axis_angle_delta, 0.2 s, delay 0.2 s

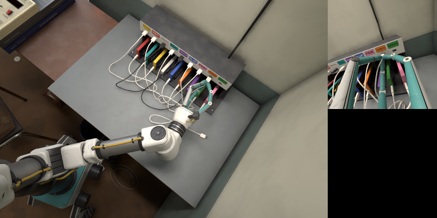R 565 -558 148, 97 -22 -7, -19 -60 -77, 0, tips 0 -7 198, 6 3 198, -5 3 198. Base. Camera 180 -464 841, 32 3 -95, 33 -94 8

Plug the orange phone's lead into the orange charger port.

position: 0.3 0.0 0.0; rotation: 0.97 -0.22 0.10 0.1; gripper: 0.4; thumb: 0.0 1.1 -0.5; index: -1.5 -0.8 -0.7; middle: 1.4 -0.9 -0.7
base: 0.0 0.0 0.0
